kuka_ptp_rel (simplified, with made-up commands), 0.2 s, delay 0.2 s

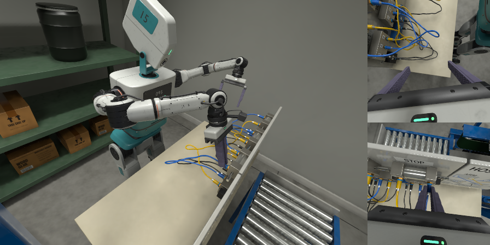R joints 115 21 -95 76 92 -85 54, 606 -102 276, 40 1 -92, 1 -100 0, 12. L joints 114 86 -86 97 117 -104 -53, 381 409 255, 12 -39 -91, -96 -28 0, 128. Torso joints 371. Base. Camera 703 -580 764, -44 68 -59, 77 62 14

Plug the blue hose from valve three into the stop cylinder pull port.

R: PTP_REL {A1 -0.12, A2 -0.19, A3 -0.05, A4 -0.39, A5 0.00, A6 0.05, A7 -0.21}
R: GRIP(28.1)
L: PTP_REL {A1 -0.11, A2 -0.18, A3 -0.10, A4 -0.26, A5 -0.05, A6 0.08, A7 -0.12}
